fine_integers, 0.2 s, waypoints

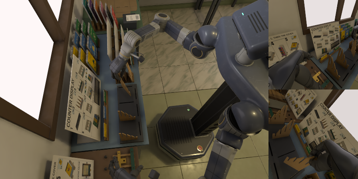R 538 -163 968, 0 2 -100, 84 54 2, 0, tips 15 39 124, 24 53 125, 6 53 125, -10 40 60, -20 38 56. L 534 300 1003, -13 -55 -83, -93 35 -9, 96, tips 15 12 123, 21 -106 124, 4 -106 125, -13 -107 122, -28 -104 102. Base. Camera 503 367 1750, -4 -49 -87, -99 11 -1
53817,-16273,96781,-15007,-27509,-357,0,1460,3918,12375,2386,5286,12540,598,5295,12458,-959,3985,5969,-2012,3766,5620,53388,30002,100349,14778,-21950,5559,9600,1511,1201,12308,2106,-10566,12423,401,-10620,12530,-1251,-10688,12155,-2810,-10438,10221,0,0,0

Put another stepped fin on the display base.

53984,-14783,96781,-12830,-28672,-712,21,1681,5537,11701,2168,4425,12201,544,4545,12083,-976,4001,5904,-1944,3757,5653,53404,29977,100275,14930,-21954,5523,9600,1511,1201,12308,2106,-10566,12423,401,-10620,12530,-1251,-10688,12155,-2810,-10438,10221,35,54,-2
